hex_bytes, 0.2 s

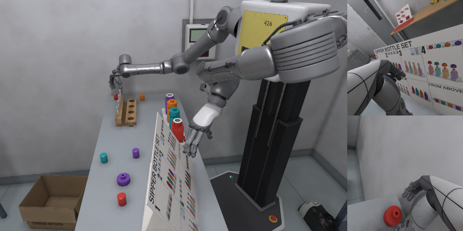R -384 618 1395, 0 100 0, -74 0 67, 65, tips 12 10 134, 26 91 135, 7 92 136, -11 44 71. L 91 487 631, 0 100 0, 68 0 74, 104, tips 9 10 133, 25 -112 135, 6 -113 135, -11 -113 131. Base. Camera 696, 0 51 86, 100 -1 0

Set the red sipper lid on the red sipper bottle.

7F58009638008008005E2800800800800800800800800800800800800800800800800800800000800800800800800800800800800800800800800800800
